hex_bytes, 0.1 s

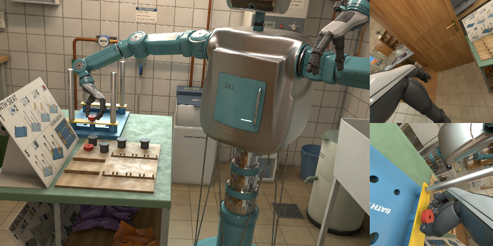R -365 522 1517, -15 93 -33, 91 0 -42, 37, tips 15 20 125, 21 73 126, 3 73 125. L 359 135 884, 0 100 0, 81 1 58, 96, tips 15 12 123, 21 -106 124, 4 -106 125. Base. Camera 610, 2 33 94, 100 -8 0

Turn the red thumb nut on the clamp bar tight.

8058038028028077F19B780080080080080080080C807801800800800800800800000800800800800800800800800800800800800
